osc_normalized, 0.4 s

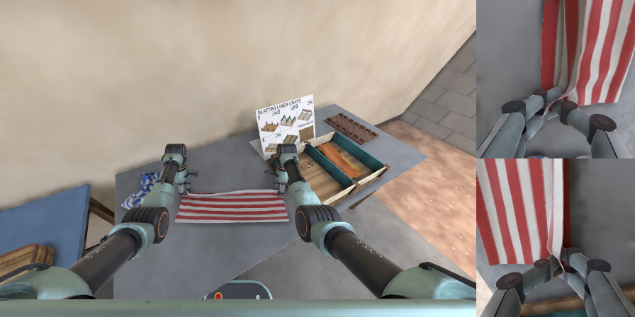R 536 -205 28, -30 0 -95, 95 0 -30, 0, tips 0 -2 144, 12 4 148, -12 1 146. L 533 263 29, -30 0 -95, -95 0 30, 0, tips 0 1 143, 12 -1 146, -12 -1 146. Base. Head 0 48. Camera 131 0 735, 67 0 -74, 0 -100 0

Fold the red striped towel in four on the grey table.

[0.022, 0.001, 0.000, -0.001, 0.144, 0.001, 1.00, 0.000, 0.000, 0.000, 0.000, 0.000, 0.000, 0.000, 0.000, 0.000, 0.020, 0.000, 0.000, -0.003, 0.143, 0.001, 1.00, 0.000, 0.000, 0.000, 0.000, 0.000, 0.000, 0.000, 0.000, 0.000, 0.000, 0.000, 0.000, 0.000, 0.000]
